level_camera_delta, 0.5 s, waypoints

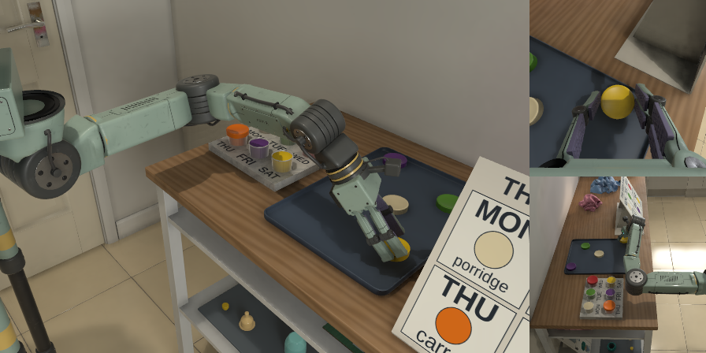R 230 567 684, 58 79 -21, -33 0 -94, 55. Base. Camera 629, 0 54 84, 100 0 0

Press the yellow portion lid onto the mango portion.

R448451584500469499488 B500500500
